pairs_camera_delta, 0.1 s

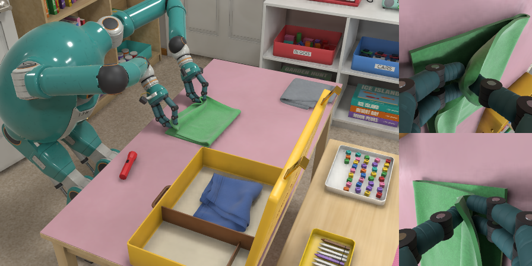R -96 -39 1680, 51 86 0, -66 39 64, 1, tips 0 -9 144, 12 9 145, -12 10 146. L 9 -135 1817, 41 91 -12, 67 -38 -64, 2, tips 0 10 144, 12 -9 145, -12 -9 146. Base. Camera 978, -1 -82 -58

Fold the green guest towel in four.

R: position x=-1 y=-3 z=-1 rotation rx=+0.1 ry=-0.1 rz=+0.0 grip=+31 thumb thumb_x=+0 thumb_y=-17 thumb_z=+1 index index_x=+0 index_y=+14 index_z=+1 middle middle_x=+0 middle_y=+14 middle_z=+1 | L: position x=-1 y=-3 z=-1 grip=+31 thumb thumb_x=+0 thumb_y=+16 thumb_z=+1 index index_x=+0 index_y=-14 index_z=+1 middle middle_x=+0 middle_y=-15 middle_z=+1
